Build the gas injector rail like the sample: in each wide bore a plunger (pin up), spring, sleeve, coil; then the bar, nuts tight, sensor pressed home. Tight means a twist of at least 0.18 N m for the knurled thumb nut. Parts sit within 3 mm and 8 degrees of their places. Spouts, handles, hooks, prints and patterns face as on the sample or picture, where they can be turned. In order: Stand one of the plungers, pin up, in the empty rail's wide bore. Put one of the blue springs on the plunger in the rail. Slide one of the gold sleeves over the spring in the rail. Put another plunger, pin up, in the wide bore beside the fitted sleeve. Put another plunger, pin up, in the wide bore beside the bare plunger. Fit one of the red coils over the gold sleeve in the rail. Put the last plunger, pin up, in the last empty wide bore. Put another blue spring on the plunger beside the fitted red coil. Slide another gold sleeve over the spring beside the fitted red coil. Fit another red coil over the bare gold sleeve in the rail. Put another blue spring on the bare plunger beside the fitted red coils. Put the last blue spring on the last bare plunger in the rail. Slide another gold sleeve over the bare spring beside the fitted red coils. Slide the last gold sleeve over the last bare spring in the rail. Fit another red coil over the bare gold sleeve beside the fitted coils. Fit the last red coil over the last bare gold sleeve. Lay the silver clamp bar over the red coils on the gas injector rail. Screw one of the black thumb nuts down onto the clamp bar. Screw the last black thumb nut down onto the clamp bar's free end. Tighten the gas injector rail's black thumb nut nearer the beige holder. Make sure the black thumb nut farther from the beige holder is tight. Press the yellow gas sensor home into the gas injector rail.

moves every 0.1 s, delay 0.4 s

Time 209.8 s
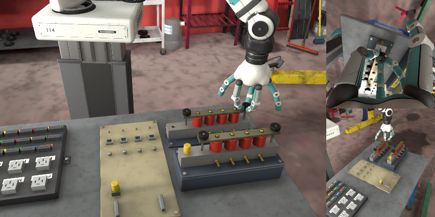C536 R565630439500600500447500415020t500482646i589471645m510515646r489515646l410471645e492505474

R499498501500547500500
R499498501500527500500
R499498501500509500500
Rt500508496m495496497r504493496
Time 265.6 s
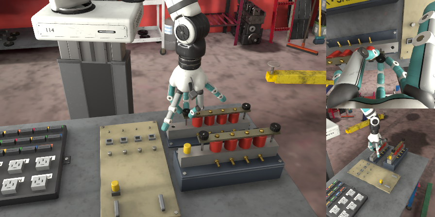C536 R519630431500600500439500579022t500482647i611464631m511516647r488516647l387464629e470486470

Ri495502504l506502504
Rl506502504
Rl506502504
Rl507502504
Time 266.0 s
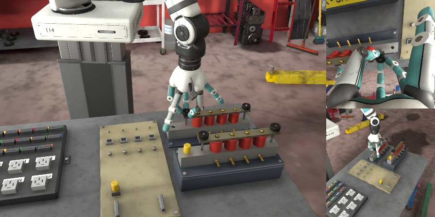C536 R519630431500600501439500579019t500483645i605466636m510514646r489515646l394466635e470486470

R500497500
hold
Rt500522485m487482487r514481486l503501502
Rt500524483m485480485r516479484l503501502
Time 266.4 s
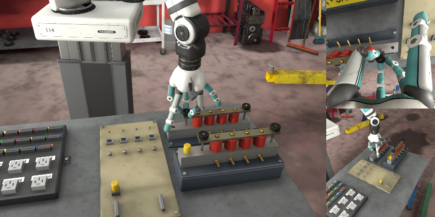C536 R519630431500600501439500579019t500483645i600468640m510514646r489515646l402468640e470486470

Rt500527480m484478482r517477481
R500497501499511500500t500528479m483477481r517476480l501500500
R500497501500531500500l499500499
R500497500500546500500l500500499
